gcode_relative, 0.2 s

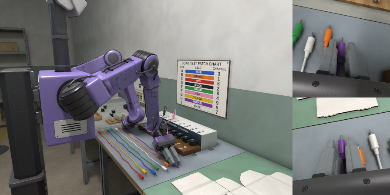R 443 -234 19, 3 -82 -57, -100 -4 0, 19. L 424 292 20, -4 82 -57, 100 4 0, 19. Base. Camera -32 -890 462, 45 87 -20, 89 -46 -1

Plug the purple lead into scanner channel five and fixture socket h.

T1 G91 G1 X0.0 Y0.0 Z0.0 A0.0 B0.0 C0.0 S0.0
T2 G91 G1 X-0.1 Y-0.1 Z-0.3 A0.0 B0.0 C-0.5 S0.0
